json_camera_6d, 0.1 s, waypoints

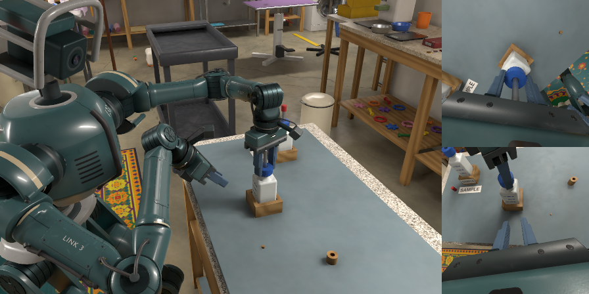R -3 80 924, 63 46 63, 46 43 -77, 25. L 120 56 991, 3 86 50, -78 34 -53, 40. Base. Camera 703, -3 -86 -50
{"right": {"position": [-0.003, 0.080, 0.924], "rotation": [0.626, -0.777, -0.059, 0.462, 0.431, -0.775], "gripper": 0.025}, "left": {"position": [0.120, 0.056, 0.991], "rotation": [0.625, 0.375, -0.684, -0.780, 0.336, -0.528], "gripper": 0.040}, "base": [0.000, 0.000, 0.000]}

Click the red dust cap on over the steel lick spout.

{"right": {"position": [-0.002, 0.080, 0.924], "rotation": [0.628, -0.776, -0.056, 0.463, 0.430, -0.775], "gripper": 0.025}, "left": {"position": [0.121, 0.056, 0.992], "rotation": [0.158, 0.493, -0.856, -0.987, 0.106, -0.121], "gripper": 0.030}, "base": [0.000, 0.000, -0.001]}
